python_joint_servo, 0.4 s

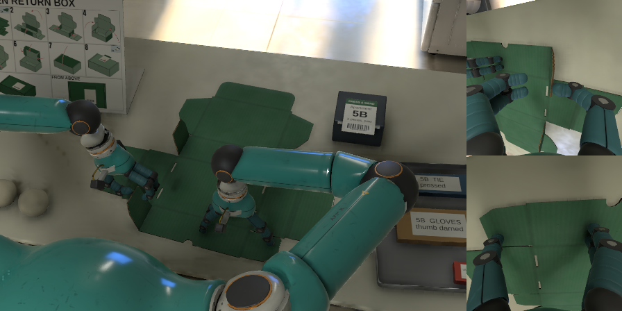R joints 100 56 -81 118 79 -79 0, 419 -102 16, 1 0 -100, 7 100 0, 126, tips 0 -76 145, 12 75 146, -12 75 146. L joints 103 74 -82 121 97 -59 -28, 431 125 70, -3 -33 -94, 8 94 -33, 33, tips 0 19 125, 12 -31 131, -12 -31 131. Torso joints 381. Base. Camera -245 -333 1061, 63 21 -75, 25 -97 -6
right.servo_j([1.742, 0.972, -1.417, 2.065, 1.385, -1.385, 0.001])
right.gripper.move(0.126)
right.move_thumb(0.000, -0.076, 0.145)
right.move_index(0.012, 0.075, 0.146)
right.move_middle(-0.012, 0.075, 0.146)
left.servo_j([1.797, 1.295, -1.435, 2.110, 1.692, -1.034, -0.483])
left.gripper.move(0.033)
left.move_thumb(0.000, 0.019, 0.125)
left.move_index(0.012, -0.031, 0.131)
left.move_middle(-0.012, -0.031, 0.131)
torso.move(0.381)
base.move(0.000, 0.000, 0.000)

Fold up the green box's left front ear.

right.servo_j([1.721, 0.953, -1.438, 2.038, 1.365, -1.369, -0.007])
right.gripper.move(0.119)
right.move_thumb(0.000, -0.064, 0.149)
right.move_index(0.012, 0.072, 0.147)
right.move_middle(-0.012, 0.074, 0.147)
left.servo_j([1.791, 1.289, -1.437, 2.103, 1.694, -1.027, -0.489])
left.gripper.move(0.048)
left.move_thumb(0.000, 0.035, 0.132)
torso.move(0.380)
